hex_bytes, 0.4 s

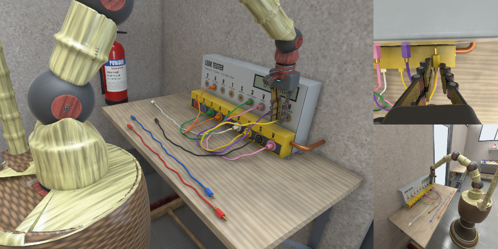R 357 373 867, 11 99 8, 58 0 -82, 16. Base. Camera 527, 2 43 90, 100 -4 0

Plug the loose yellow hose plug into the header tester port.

88F80980C8067FF7E5FFF800800800
